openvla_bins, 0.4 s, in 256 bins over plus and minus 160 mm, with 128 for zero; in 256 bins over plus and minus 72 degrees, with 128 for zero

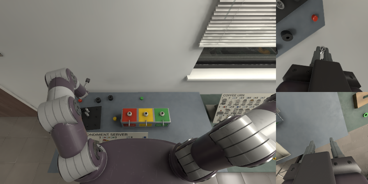R 438 296 708, 1 57 82, 96 23 -16, 52. L -442 -16 935, -42 -10 90, -69 -61 -39, 16. Base. Head 0 55. Camera 1734, 0 -57 -82

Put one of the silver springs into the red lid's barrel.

128 128 128 128 128 128 141 162 125 127 116 133 172 30 128 128 128 128 128
